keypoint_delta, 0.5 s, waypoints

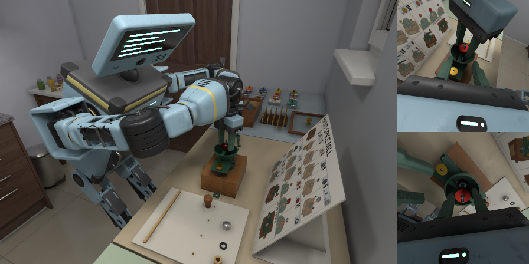R 88 416 671, 0 100 0, 55 0 -83, 41. L 100 390 747, -13 51 -85, -99 0 15, 44. Base. Camera 577, -1 48 88, 100 3 0

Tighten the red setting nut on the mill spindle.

R500500500473500440526500560 L500499500
